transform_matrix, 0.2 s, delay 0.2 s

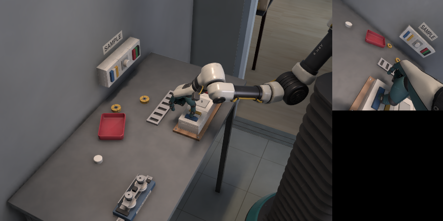R 541 -310 81, 0 2 -100, 70 -71 -1, 41, tips 15 8 124, 15 85 126, 7 44 74, -10 40 66, -21 39 60. Base. Camera 919 647 1042, -23 -70 -68, -95 31 0
matrix: 0.710 0.704 0.000 0.541 0.704 -0.710 0.018 -0.310 0.013 -0.013 -1.000 0.081; gripper: 0.041; thumb: 0.015 0.008 0.124; index: 0.015 0.085 0.126; middle: 0.007 0.044 0.074; ring: -0.010 0.040 0.066; little: -0.021 0.039 0.060
base: 0.000 0.000 0.000

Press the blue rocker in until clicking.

matrix: 0.710 0.705 -0.002 0.555 0.705 -0.710 0.000 -0.304 -0.001 -0.001 -1.000 0.094; gripper: 0.078; thumb: 0.016 -0.019 0.119; index: 0.015 0.106 0.124; middle: 0.007 0.044 0.073; ring: -0.010 0.040 0.065
